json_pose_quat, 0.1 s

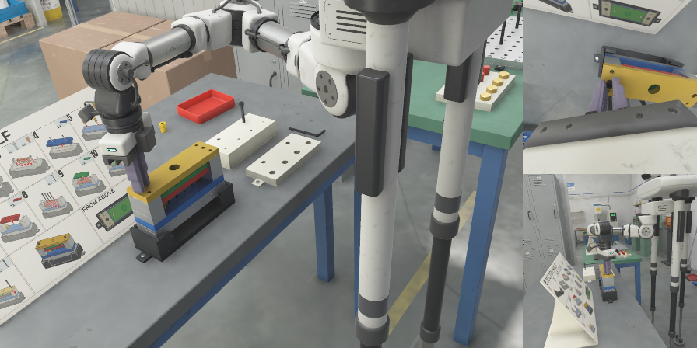R 555 239 161, 0 0 -100, 39 -92 0, 12. Base. Camera -157 702 698, 55 -62 -56, -79 -61 -10
{"arm": {"position": [0.555, 0.239, 0.161], "rotation": [0.001, -0.980, -0.201, 0.001], "gripper": 0.012}, "base": [0.000, 0.000, 0.000]}

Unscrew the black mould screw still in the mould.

{"arm": {"position": [0.555, 0.238, 0.161], "rotation": [0.000, -0.896, -0.444, 0.001], "gripper": 0.000}}
